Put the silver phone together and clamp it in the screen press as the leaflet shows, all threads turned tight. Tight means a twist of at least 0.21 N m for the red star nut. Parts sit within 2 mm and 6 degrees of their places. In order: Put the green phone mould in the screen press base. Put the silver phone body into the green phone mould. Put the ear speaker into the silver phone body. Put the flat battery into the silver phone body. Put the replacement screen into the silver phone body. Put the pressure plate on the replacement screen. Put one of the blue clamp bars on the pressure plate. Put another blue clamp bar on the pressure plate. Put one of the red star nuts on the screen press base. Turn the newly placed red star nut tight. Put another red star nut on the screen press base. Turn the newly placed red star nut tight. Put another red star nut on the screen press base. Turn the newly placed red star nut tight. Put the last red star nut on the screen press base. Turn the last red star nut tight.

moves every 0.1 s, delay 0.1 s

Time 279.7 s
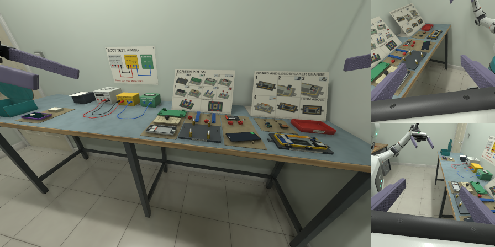C529 R582504304406524524526505597128e639554253 L441511321589538523526497404128e377538253

hold
R500498500 L500498500
R500494500e500494500 L500493500e500494500
R500487500e500488501 L500487500e499487500
R500482500e500482501 L500482500e499481499
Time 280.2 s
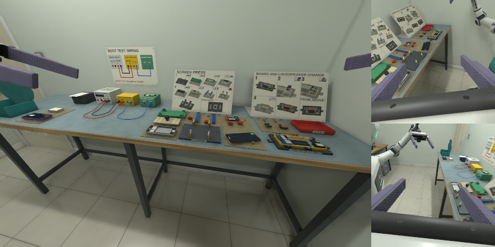C529 R582504304406524524526505597128e639555253 L441510321589538523526497404128e377539253

R500478500e501477498 L500478500e501479501
R500476500e502474496 L500476500e502479503
R500479500e501479498 L500480500e501481501
R500483500e500483500 L500483500e500484500
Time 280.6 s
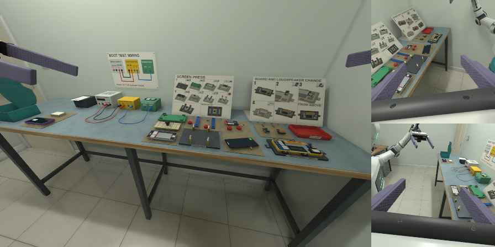C529 R582502304406524524526505597128e640553252 L441509321589538523526497404128e377538253

R500483500e500483500 L500483500e500483500
R500484500e500484501 L500484500e499483499
R500483500e500483500 L499483500e500483500
R500484500e500484501 L500484500e499484499
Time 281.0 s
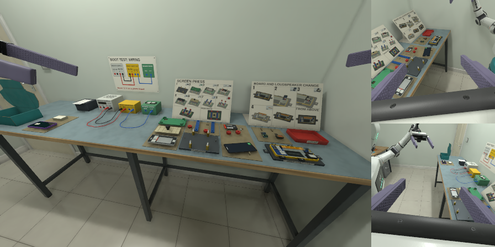C529 R582502304406524524526505597128e640552252 L441509321589538523526497404128e377538253

R500483500e500483501 L500483500e499483499
R500481500e500481501 L500481500e500481500
R500482500e500482500 L500482500e500483501
R500482500e500482500 L500482500e500482500
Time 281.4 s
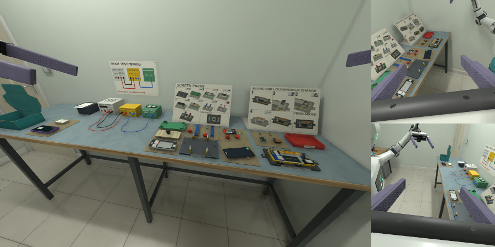C529 R582502304406524524526505597128e640552252 L441509321589538523526497404128e377538253

R500482500e500483501 L500482500e499482499
R500482500e500482501 L500482500e499482499
R500481501e500481501 L500481500e500481500
R500483500e500484501 L500483500e500483500
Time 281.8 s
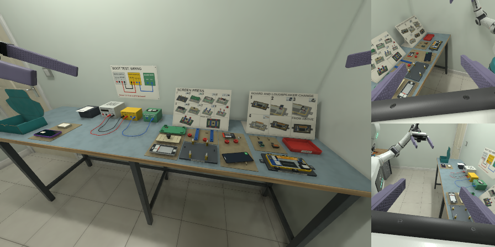C529 R582502304406524524526505597128e639552252 L441509321589538523526497404128e377537253

R500488500e499490502 L500488500e499487498
Re498497503 Le498492497
hold
R500500500
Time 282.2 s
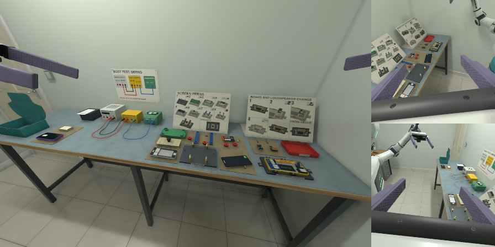C529 R582504304406524524526505597128e639554253 L441511321589538523526497404128e377538253

hold
hold
hold
B505500504
B517500512
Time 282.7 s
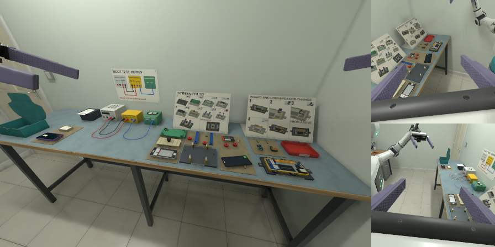C529 R582504304406524524526505597128e639554253 L441511321589538523526497404128e376538252

B531501521
B543501529
B552501535
R499500501 B557502539
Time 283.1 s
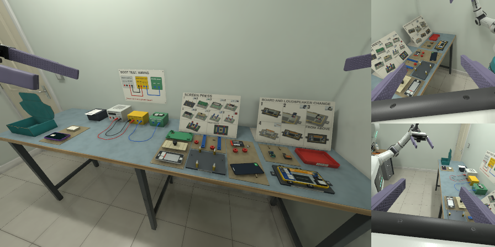C529 R582504304406524524526505596128e639554253 L441511321589538523526497404128e376538253

L499500500 B559502541
B558502540
B553502536
L501499499 B545502531
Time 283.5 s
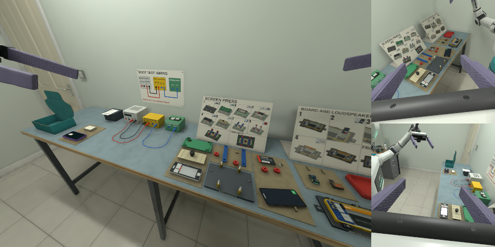C529 R582504304406524524526505597128e639554253 L441511321589538523526497404128e376538252

B534501524
B521500515
L502499498 B508500506
R502499497
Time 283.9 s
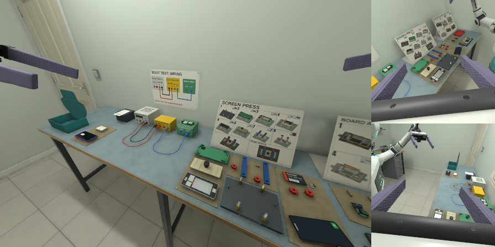C529 R582504304406525523525505597128e639554252 L441511321590538523526496404128e377538252

hold
hold
hold
hold
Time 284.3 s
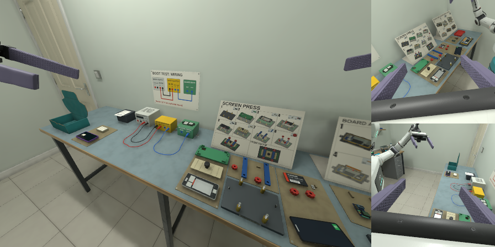C529 R582504304406524524526505597128e639554253 L441511321589538523526497404128e377538253

hold
R496510510500501498478
R491521521499501495500
R487531529498502494500
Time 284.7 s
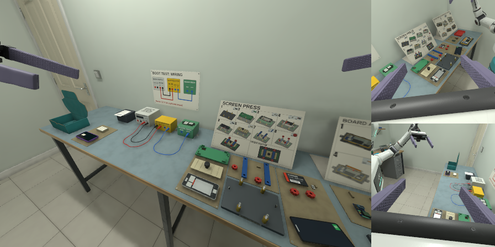C529 R581506306406525524526504596128e639554254 L441511321589538523526497404128e376538253

R486536533499503493500
R485540535499502492500
R485540535498502492500
R486540535498503493500
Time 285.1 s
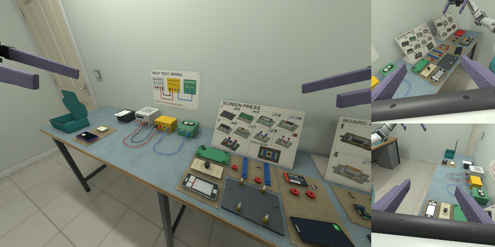C529 R575521320410536526529504596106e639554253 L441511321589538523526497404128e376538252

R486539534499503493500
R486539535499503492500
R486539535498503492500
R485540534498503493500
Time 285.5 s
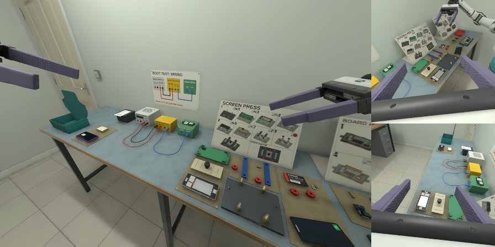C529 R569539335416547527533503595106e637554259 L441511321589538523526497404128e376538253

R486540534498503493500
R486540534498503492500
R486540534499503492500
R486540534499503493500
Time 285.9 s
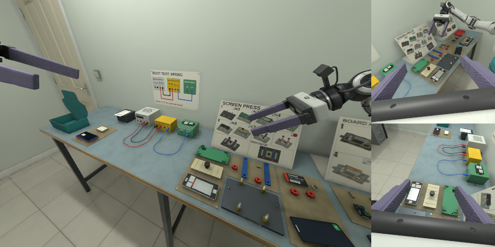C529 R562557350423557528536503593106e630560271 L441511321589538523526497404128e376538252

R487541534498503493500
R487541534498503493500
R487541533498503493500
R487541532498504493500
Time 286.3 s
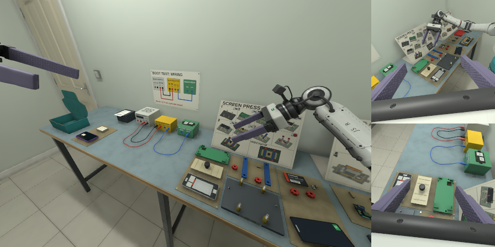C529 R557573363429565528539502592106e621565281 L441511321589538523526497404128e376538252

R487540532498504493500
R489538530498503493500
R491534525499502494500
R494525516499502496500
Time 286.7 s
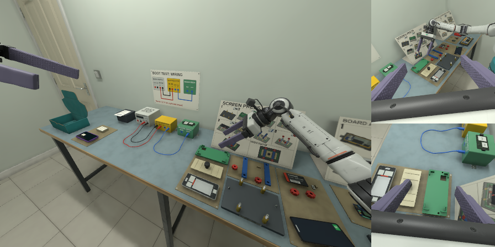C529 R550594379439574528543501590106e610567291 L441511321589538523526497404128e377538252

R497514509
R499506504
hold
hold
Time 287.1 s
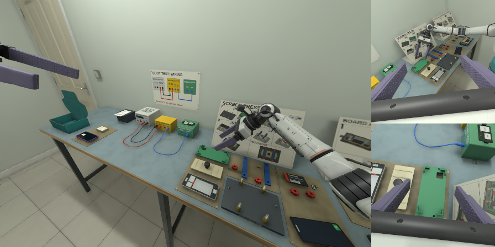C529 R548601383442576528544500590106e605568294 L441511321589538523526497404128e376538252

hold
hold
R495510503500500500495
R489522507
R485532509
